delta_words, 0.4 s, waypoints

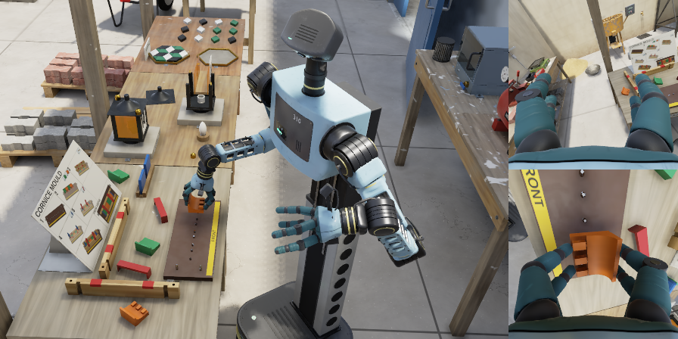R -177 1269 1415, -23 97 0, -97 -23 3, 54, tips 19 -35 131, 19 36 131, -19 36 131, -19 -35 131. L 85 789 794, -97 23 4, 12 33 94, 112, tips 19 66 131, 19 -66 131, -19 -66 131, -19 66 131. Base. Camera 1368, 2 62 79, 100 -3 0

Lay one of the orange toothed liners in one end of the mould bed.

R right 1 down 8 away 4 tipaway 1 tipleft 1 close 15t500515497i500477495m500476495r500523495 L tipaway 0 B500500500
